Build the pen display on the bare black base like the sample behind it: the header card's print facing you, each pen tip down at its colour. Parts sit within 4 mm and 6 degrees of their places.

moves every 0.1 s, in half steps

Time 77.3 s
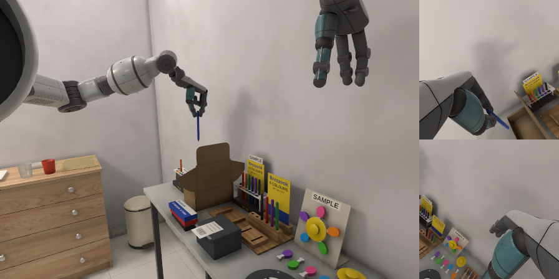C513 R562498379501600500576499565119t521486652i530630654m506630655e499426256 L482531533502600500413502450000t522456653i525431655m509444578e347507520

L442560571
L443566570
L444572568t501493498i501507498
L446570567501500498500
L448568563t501492497i501508497e452506490
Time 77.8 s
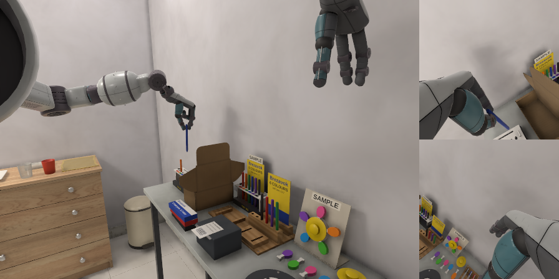C513 R562498379501600500576499565119t521486652i530630654m506630655e499426256 L467548552503600500413502450000t522456653i525431655m509444578e331511518

L452562559t502490497i502510496e461502492
L463548545t502489497i502511496
L478534528t502490497i502509497
L490516513t502489497i502511497
Lt501494498i500506498
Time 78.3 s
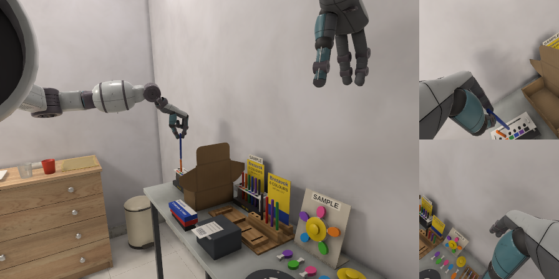C513 R562498379501600500576499565119t521486652i530630654m506630655e499425256 L459560562503600501413503450000t522456652i525431655m509444578e324512516

L500500500t501495499
hold
L502502501i501506498
L504518505501500496500
L507536508502500494500
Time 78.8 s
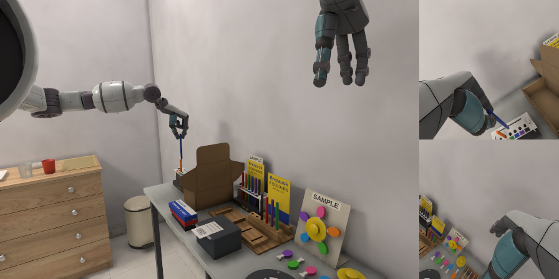C513 R562498379501600500576499565119t521486652i530630654m506630655e499425256 L459561563504600501413504450000t522457653i525432655m509444578e324513516

L507558508501500493500t502493498
L508566506501500493500t502494498i501505498
L504564505501500496500t502493498i501506498
L502548501t502494498i501506498
L501536498t501494499
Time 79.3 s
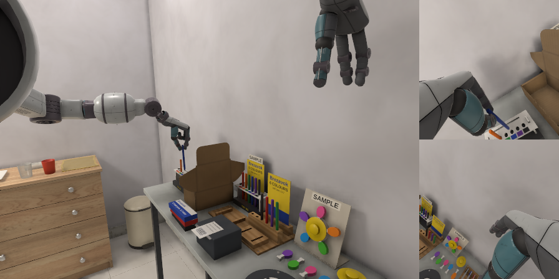C513 R562498379501600500576499565119t521486652i530630654m506630655e499425256 L461576564508600501414508450000t522456652i525431655m509444578e325519514

L501528498
L498530499
L497538500e501506498
L499556502t501493498i501507498
L502558501t499493498i501507498m500500501
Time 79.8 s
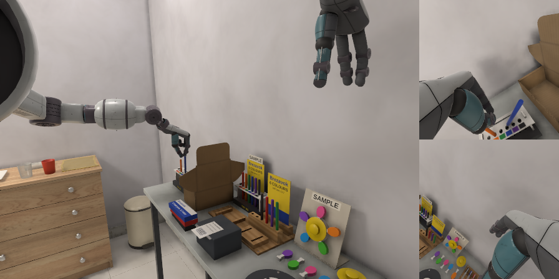C513 R562498379501600500576499565119t521486652i530630654m506630655e499425256 L461586564508600502414508450000t523452652i525435653m509444578e325522514

L501554498t498503501i499495502m499502515
L500542500t499499501i500498502
L500530500i500501501
L500528500t500496500
L500518500t500499500i500502499
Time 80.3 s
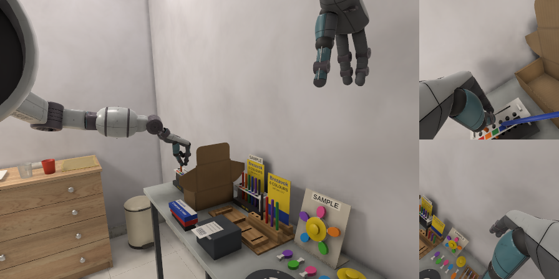C513 R562498379501600500576499565119t521486652i530630654m506630655e499425256 L461597564508600502414508450000t522452653i525434655m508446593e327526512

L500506500t500495498i501507498m500500498
Lt500497499i501504499m501500496
hold
Li500502499m500500497
Lt500507502i499490503m499501507
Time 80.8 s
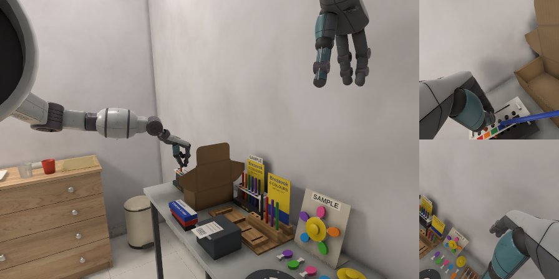C513 R562498379501600500576499565119t521486652i530630654m506630655e499425256 L461598564509600502414508450000t521452653i525435655m509446589e327527512

Lt500521504i498466504m499498530
Lt499545502i502454502m498462558
Lt500549498i504457498m497432554
Lt501534497i506475497m499439529
Lt501521496i504484497
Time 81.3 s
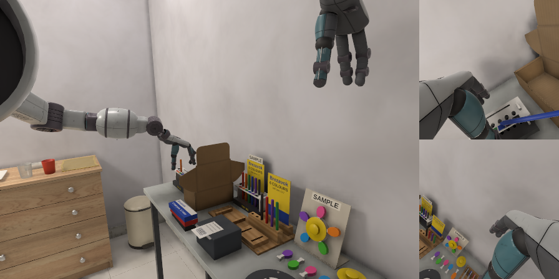C513 R562498379501600500576499565119t521486652i530630654m506630655e499425256 L461598564508600502414508450099t521504654i528382657m505387655e327527512

Li502488496m500483499
hold
Li500495498
L500498500t500498501i500499500m500504500
L500492500t500494501i500503499m500509500
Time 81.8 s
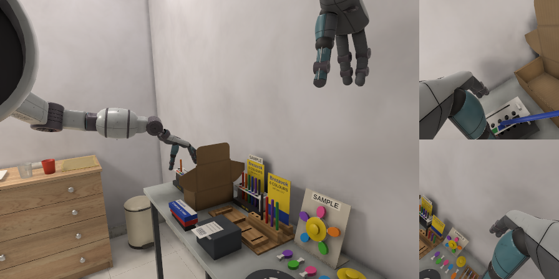C513 R562498379501600500576499565119t521486652i530630654m506630655e499425256 L461598564508600502414508450119t522513652i530375655m506372654e327527512

L500482500t500491501i500506499m500511500
L500474500t500489501i500508499m500511500
L500470500t500489501i500509500m500511500
L500468500i500510500m500511500
L498466499t499496498i500510500m500510500
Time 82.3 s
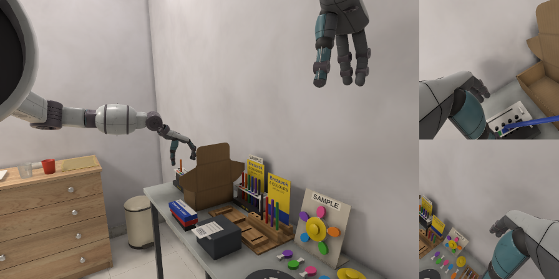C513 R562498379501600500576499565119t521486652i530630654m506630655e499425256 L461591564509600502414508450088t522498654i530389655m506390654e326524513

L500464497t500494499i500510500m500510500
L499468494t500492499i500510500m500511500
L499476492501500498500t500490500i500511500m500511500
L499484489502502497500t500490500i500511500m500511500
L499494489504504495500t500489500i500511500m500510500
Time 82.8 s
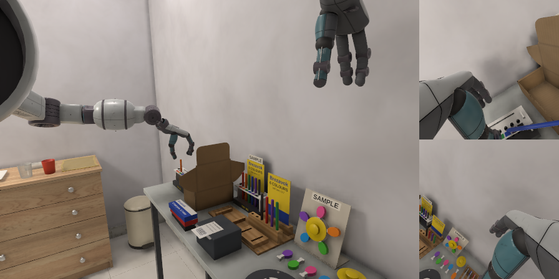C513 R562498379501600500576499565119t521486652i530630654m506630655e499425256 L461584562510599503414510451058t522486653i530406655m506408654e324522513

L498500486505504494500t500489500i500510500m500510500
L498508480506504489500t500490500i500510500m500510500
L497512478507504488500t500490500i500505500m500505500
L497516475510506487500t500490500i500505500m500504500
L495516474511508486500t500490500
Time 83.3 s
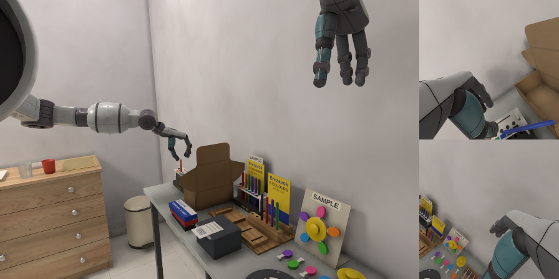C513 R562498379501600500576499565119t521486652i530630654m506630655e499426256 L461585557519598509413521455030t522470653i529419655m506420654e317523511

L495516474509508485500t500499500i500504500m500502500
L495516474509508485500t500501500i500501500
L497516475511506486500t500498500
L497518472511506486500t500496499i500502499
L497516472511508486500t500499500i501500500m500499500
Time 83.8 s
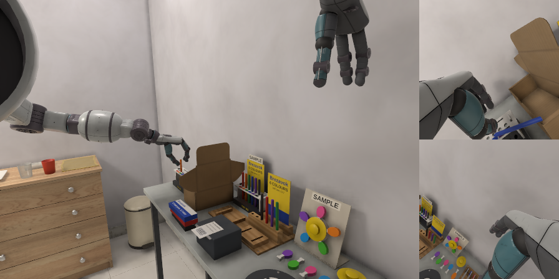C513 R562498379501600500576499565119t521486652i530630654m506630655e499426256 L460589551532593517414537464022t522465653i529422654m506422654e310527507

L495518471509508485500t500498500
L495520471509508485500t500495499i500502499m500502499
L497522468511508486500t501489497i499507498m500504498
L497522465511506486500t500500501i500499500m500499500
L495526464511506486500t499505501i500496501
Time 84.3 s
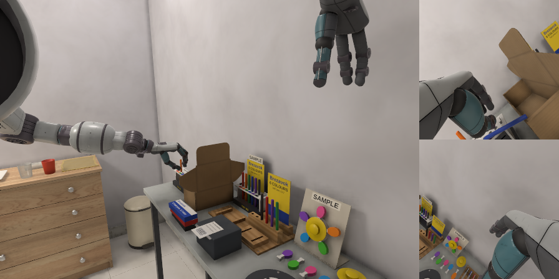C513 R562498379501600500576499565119t521486652i530630654m506630655e499426256 L460594543546586523418551474012t522458652i530426653m506424653e304537500

L495528464508506486500t499505501m500498501
L496524466507506488500i500499501
L498522470506504492500
L498518476505502494500
L499512484t500500501
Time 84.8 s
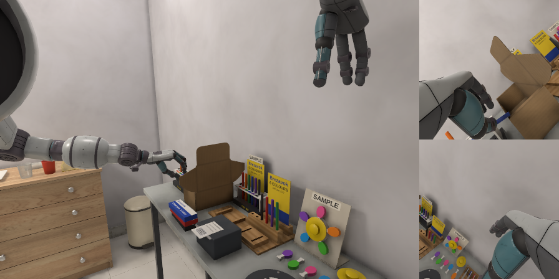C513 R562498379501600500576499565119t521486652i530630654m506630655e499426256 L459600535555579527422560481020t521462653i530421655m506421654e300551489

R500500500 L499508489501500498500
hold
hold
L500502500
L500502500
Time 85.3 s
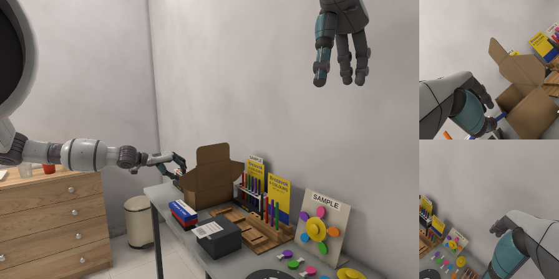C513 R562498379501600500576499565119t521486652i530630654m506630655e499425256 L459601533555579527423561482020t521462654i530422655m506421654e299553487

hold
hold
L506510505
L514522508501502498500
L518528509
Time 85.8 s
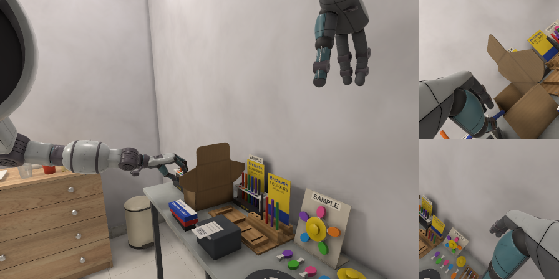C513 R562498379501600500576499565119t521486652i530630654m506630655e499425256 L460604534556578527423561482020t521462654i530422655m506421654e301554487

L518526509
L517522508
L514520505
L508514503
L503506502
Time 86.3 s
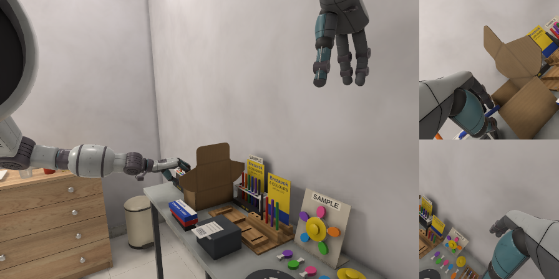C513 R562498379501600500576499565119t521486652i530630654m506630655e499425256 L464609536556578527423561483020t521462654i530422655m506421654e306558487

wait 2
Lt500498500i500502500
Lt500495500i500505500m500504501
Lt500494500i500506500
Lt500494500i500506500m500505500
Lt500494500i500506500m500506500
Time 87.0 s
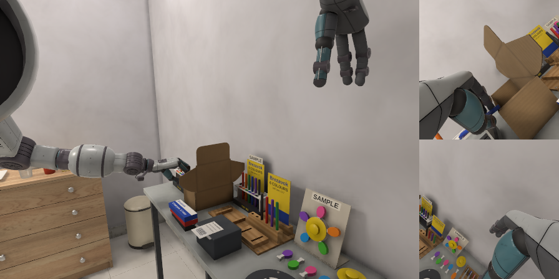C513 R562498379501600500576499565119t521486652i530630654m506630655e499425256 L464609536556578527423561482009t521457654i530428655m506426655e306558487

Lt500494500i500507500m500506500
Lt500498499i500503499m500501499
Lt500495498i500505498m500501498
Lt501491497i500506497m500502498
Lt501489496i499508497m500503498
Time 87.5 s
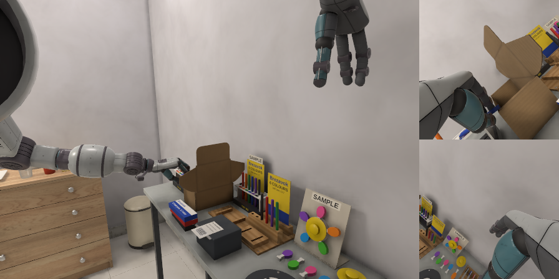C513 R562498379501600500576499565119t521486652i530630654m506630655e499425256 L464609536556578527423561482006t521455654i530430655m506428655e306558487

hold
L500492500t501490497
L500482500
L500476500
L500478500
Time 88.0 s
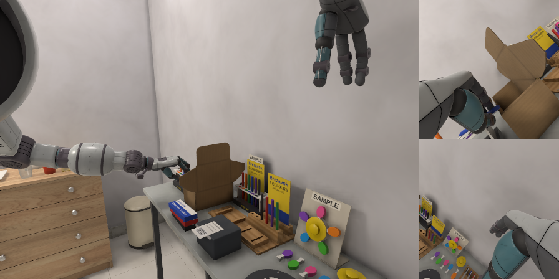C513 R562498379501600500576499565119t521486652i530630654m506630655e499425256 L464606536556578527423561482005t521454653i529430655m506428654e306556488

L500484500
hold
hold
L504496501495496496500
L508488503492494491500
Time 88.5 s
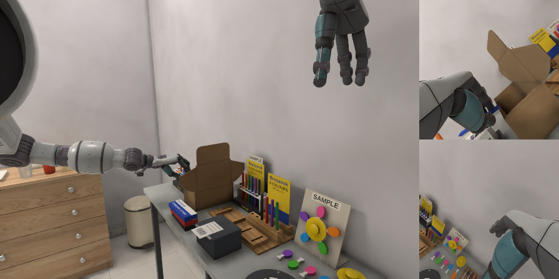C513 R562498379501600500576499565119t521486652i530630654m506630655e499425256 L464604536556578527424562481005t521454653i529430655m506428654e306556488

L510482503487490485500
L511478506482484481500
L511476506479482478500
L511474509478482476500
L510474513478482476500
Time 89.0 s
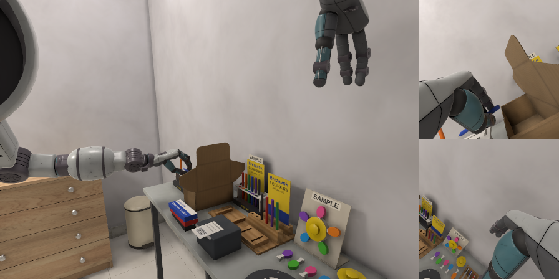C513 R562498379501600500576499565119t521486652i530630654m506630655e499425256 L467597538567571522439569461005t521454653i529430655m506428654e308569477

L509474515480482477500
L507474513480480477500
L506476512478480476500
L503478515477482477500
L504476518477482477500e545548439
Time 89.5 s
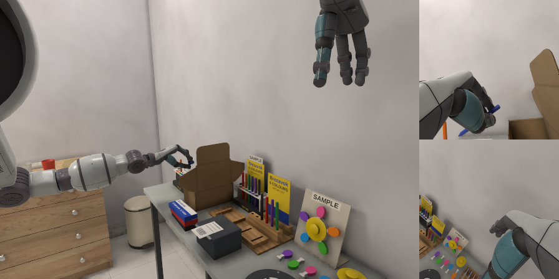C513 R562498379501600500576499565119t521486652i530630654m506630655e499425256 L469590542577560520463569438005t521454653i529430655m506428654e317584460

L501478518478480476500e552548434
L501482518480480477500e557548430
L498482519479480478500
L498482519477480477500
L495484519477480477500
